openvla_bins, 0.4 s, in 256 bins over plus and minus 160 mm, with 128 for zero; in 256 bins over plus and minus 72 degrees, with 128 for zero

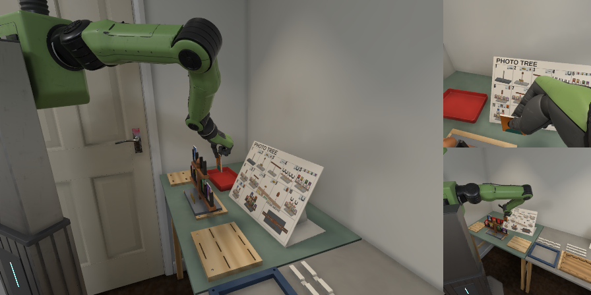R -9 29 946, -14 73 67, 97 -4 25, 0, tips 15 37 125, 17 50 125, 7 44 71, -10 38 59. Base. Camera 558, -3 -96 -28

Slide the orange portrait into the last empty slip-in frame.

86 85 136 131 131 127 0 128 128 128 128 128 128 128 128 128 128 128 128 128 128 128
